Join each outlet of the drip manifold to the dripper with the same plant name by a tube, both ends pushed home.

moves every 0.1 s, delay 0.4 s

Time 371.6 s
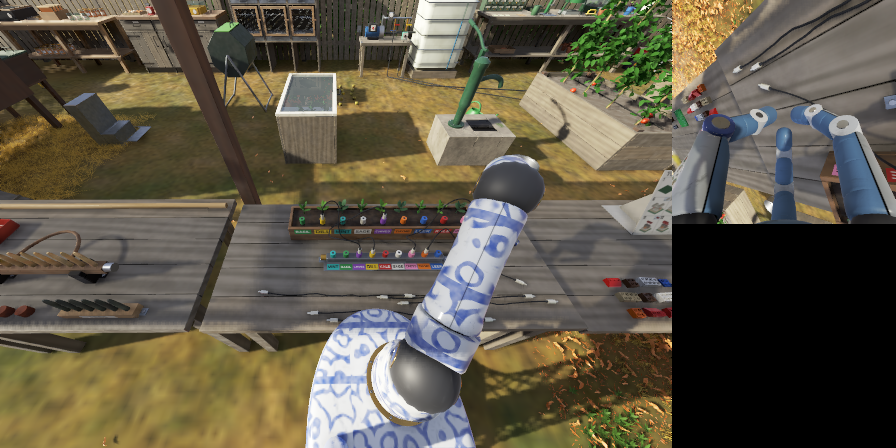C551 R643663354544584467452552571017t500483646i514508647m486508646e573565320 E500551

R527534492493488497500
R514529495
R505517497
R501506499500500500500
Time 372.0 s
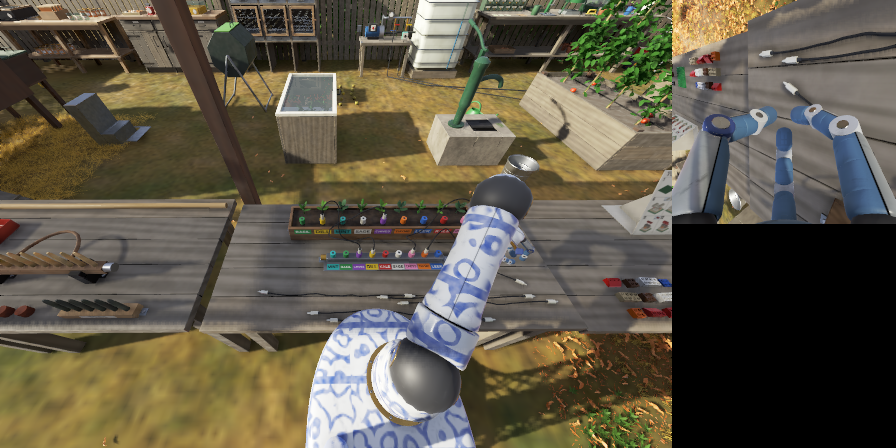C551 R662675349559573467438568539017t500483646i514508647m486508646e579576324 E500551

R499501500
hold
R501501499
R506507497500501500500
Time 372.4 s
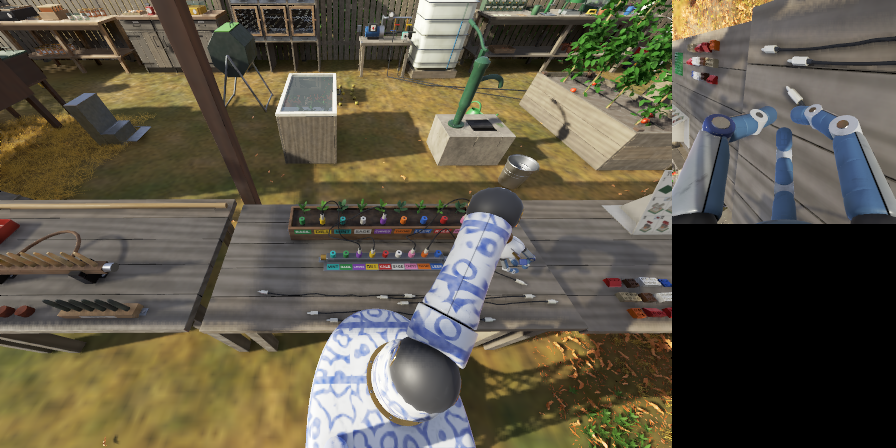C551 R667685347563571468437571532017t500483646i514508647m486508646e582586327 E500551

R511514494500503500500
R517521491500504500500
R520525489500504500500
R518526489501503500500
R514524492501502499500
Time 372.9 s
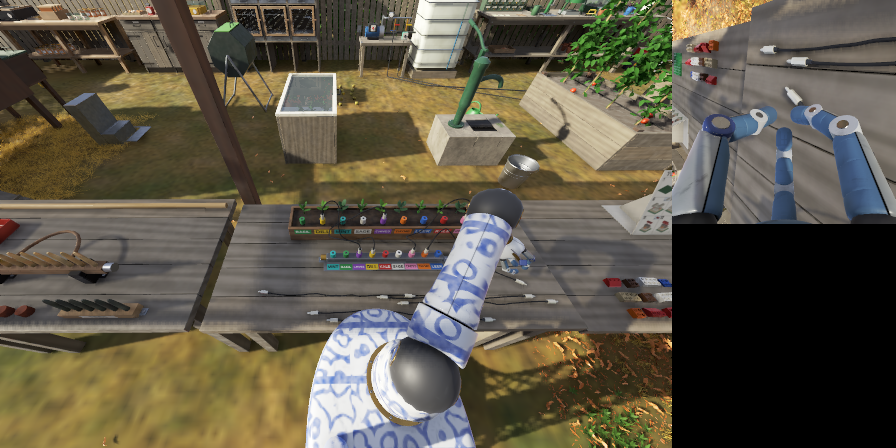C551 R668686346563571467437571532017t500483646i514508647m486508646e583588327 E500551

R508519496
R503515498
R501510500500500500500
R500507500
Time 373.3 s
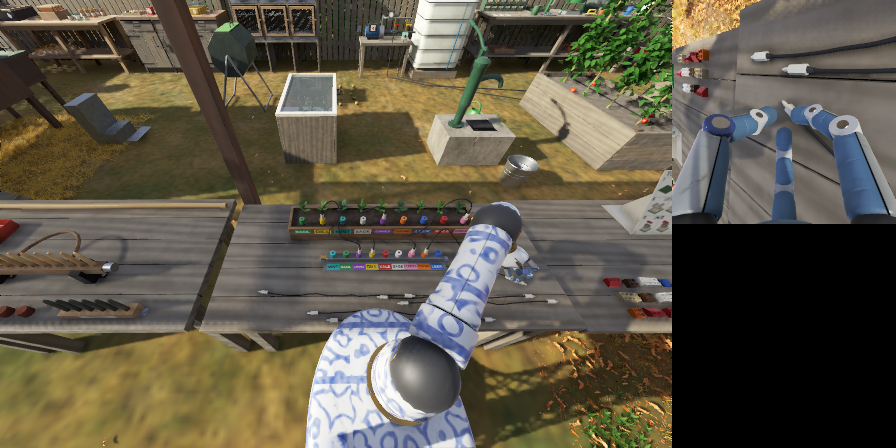C551 R675695342560571464439571536017t500483646i514508647m486508646e590599326 E500551

hold
hold
Ri500504501
Ri500505501m499504502
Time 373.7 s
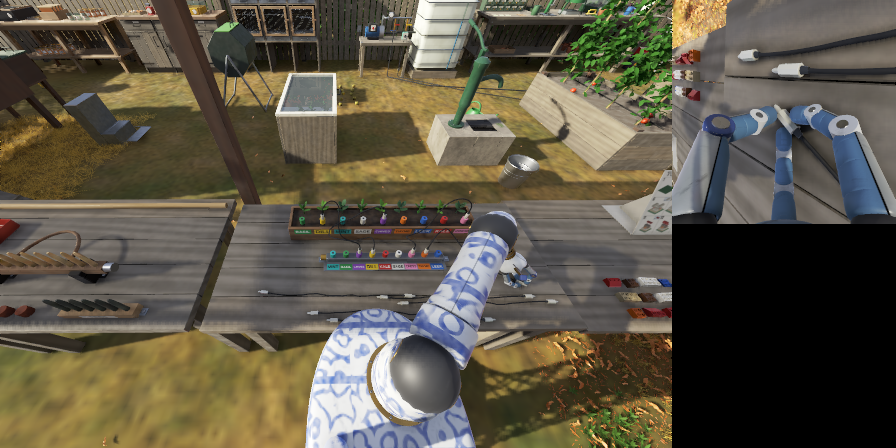C551 R678703341560571463440571537017t500483646i514507646m486507646e592606326 E500551

Rt500489500i489497498m510496498
Rt500470501i480491488m520491488
Rt500469501i481492488m519492488
Rt500475500i483495489m518495489
Ri483500491m517499491
Ri484501492m516500492
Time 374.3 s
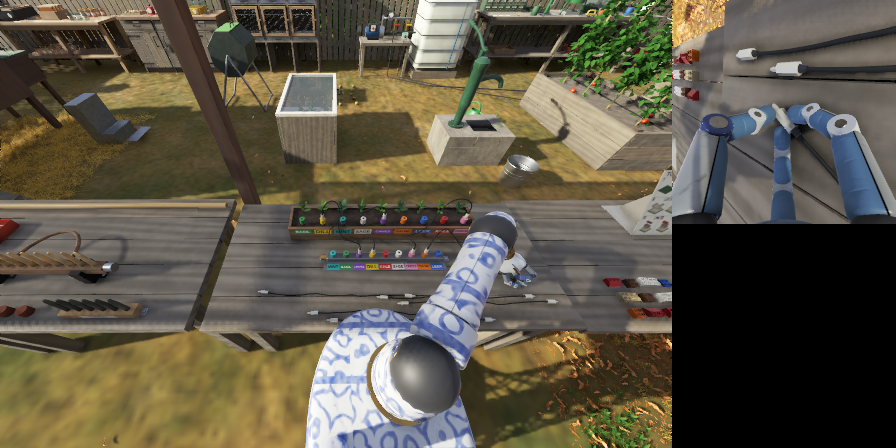C551 R678703341560571463440571537016t500481646i514505646m487505646e592606326 E500551

R500500500
hold
hold
hold
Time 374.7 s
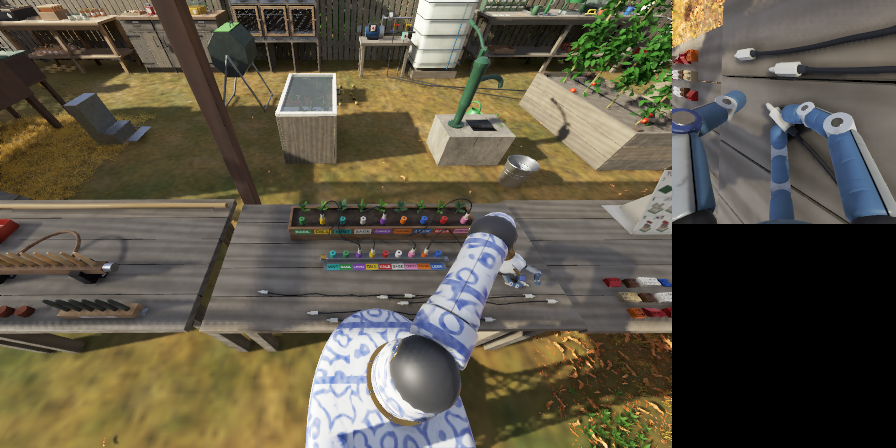C551 R678704341560571463440571537034t500448647i512499644m488500644e592606326 E500551

Ri480495486m520494486
Ri478494485m521493485
Ri479495485
Ri479499488m520496487
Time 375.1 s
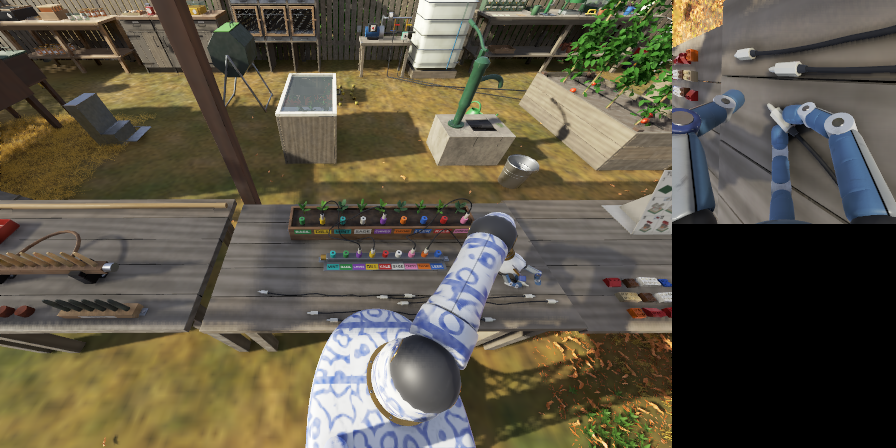C551 R678704341560571463440571537035t500448647i512500644m488501644e592607326 E500551

hold
Ri480501490
hold
hold
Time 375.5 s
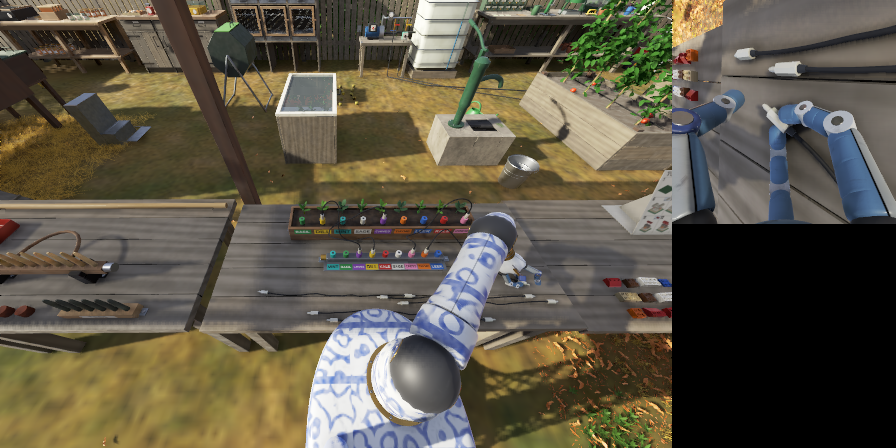C551 R678704341560571463440571537035t500448647i512496641m488498642e592606326 E500551

hold
R500484500
R498467501501501500500
R489453505506504501500
R478448510511508502500
R470447514514511503500
R465449517516513503500
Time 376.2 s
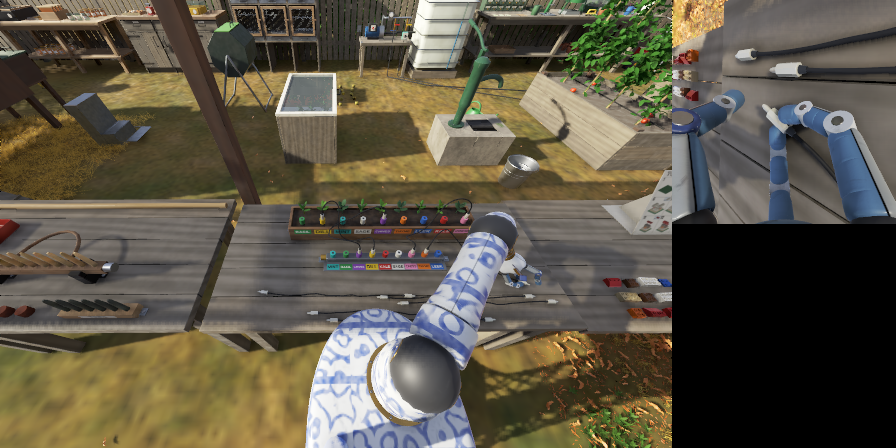C551 R678702341560571463440571537035t500448647i511496641m488499642e591604325 E500551

R463451518518514503500
R463451519518514503500
R463451518518513503500
R461453519519513503500
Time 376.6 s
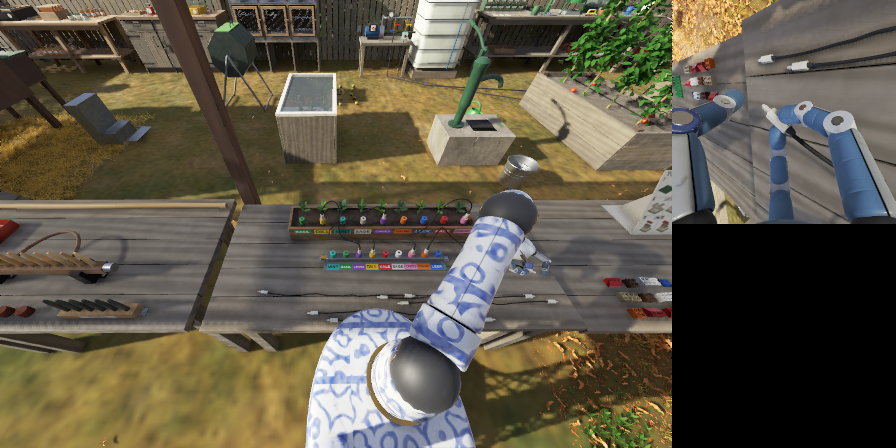C551 R670681345556577468443563552035t500448647i511496641m488499642e586583323 E500551

R456465521522514503500
R452477523524514504500
R449489525525514506500
R448496526526513507500
